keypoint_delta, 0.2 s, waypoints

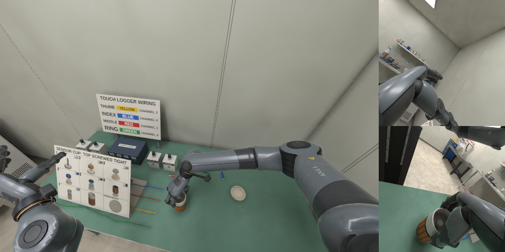R -48 677 274, 0 100 1, -75 1 -66, 59, tips 17 8 124, 27 84 125, 6 84 125, -13 40 65. L -433 309 240, -25 3 97, 90 38 22, 96, tips 17 13 122, 29 -106 124, 6 -107 125, -18 -107 121. Base. Camera 778, 0 65 76, 100 0 0

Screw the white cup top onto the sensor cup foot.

R500501500491500486509500512t501520498i499491499m500491498r500500497 L500500500 B500500500
